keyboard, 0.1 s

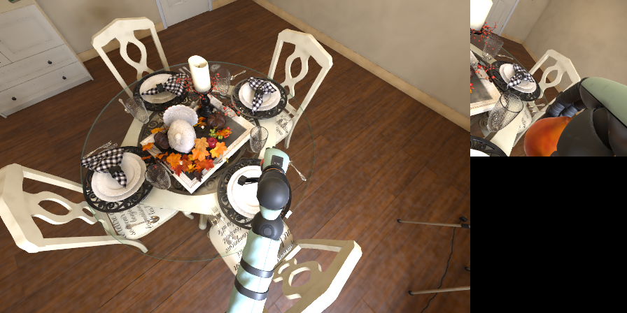R 113 619 299, 6 97 23, 25 -24 94, 43, tips 15 18 124, 23 76 125, 5 76 125, -13 69 122, -33 69 109. Base. Head 9 62. Camera 978, 0 88 47, 100 0 0

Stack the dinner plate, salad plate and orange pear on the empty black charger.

> x15 B -1 2 0.3
